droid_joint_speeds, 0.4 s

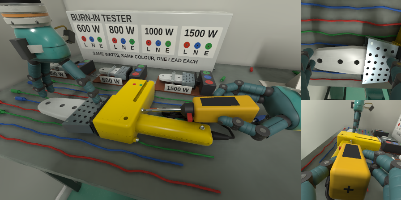R joints 76 59 -110 89 24 56 115, 392 -83 81, -12 98 -14, 97 14 18, 36, tips 0 -28 145, 12 27 145, -12 23 146. L joints 81 78 -87 121 -95 69 -28, 371 272 71, -1 0 -100, 1 -100 0, 126, tips 0 74 145, 12 -74 147, -12 -74 146. Torso joints 482. Base. Head 14 40. Camera 191 20 246, 75 18 -64, 23 -97 0

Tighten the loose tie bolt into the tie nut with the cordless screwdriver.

[0.00, 0.00, 0.00, 0.00, 0.00, 0.00, 0.00, 0.83, 0.000, 0.000, 0.000, 0.000, 0.000, 0.000, 0.000, 0.000, 0.000, 0.00, 0.00, 0.00, 0.00, 0.00, 0.00, 0.00, 0.00, 0.000, 0.000, 0.000, 0.000, 0.000, 0.000, 0.000, 0.000, 0.000, 0.000, 0.000, 0.000, 0.000, 0.00, 0.00]
